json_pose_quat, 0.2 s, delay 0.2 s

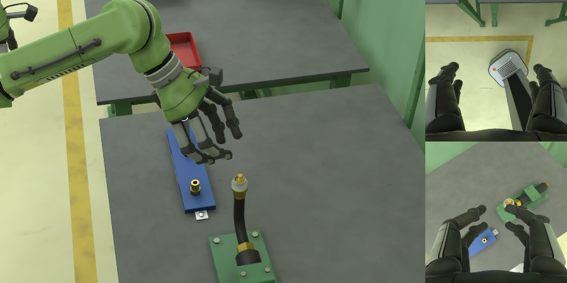R 480 -553 215, 25 -53 -81, -93 -35 -5, 33, tips 18 -24 147, 18 24 147, -18 25 146, -18 -25 146. L 382 -75 187, 1 -3 -100, -64 -77 1, 126, tips 18 74 147, 18 -74 147, -18 -74 147, -18 74 147. Base. Camera -165 -1101 979, 56 49 -67, 66 -75 0
{"right": {"position": [0.480, -0.553, 0.215], "rotation": [0.151, 0.779, -0.547, 0.265], "gripper": 0.033, "thumb": [0.018, -0.024, 0.147], "index": [0.018, 0.024, 0.147], "middle": [-0.018, 0.025, 0.146], "ring": [-0.018, -0.025, 0.146]}, "left": {"position": [0.382, -0.075, 0.187], "rotation": [0.011, 0.941, -0.338, 0.008], "gripper": 0.126, "thumb": [0.018, 0.074, 0.147], "index": [0.018, -0.074, 0.147], "middle": [-0.018, -0.074, 0.147], "ring": [-0.018, 0.074, 0.147]}, "base": [0.000, 0.000, 0.000]}

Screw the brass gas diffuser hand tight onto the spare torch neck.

{"right": {"position": [0.491, -0.498, 0.155], "rotation": [0.068, 0.807, -0.570, 0.135], "gripper": 0.026, "thumb": [0.018, -0.022, 0.147], "index": [0.018, 0.022, 0.147], "middle": [-0.018, 0.022, 0.147], "ring": [-0.018, -0.022, 0.146]}, "left": {"position": [0.381, -0.074, 0.186]}}
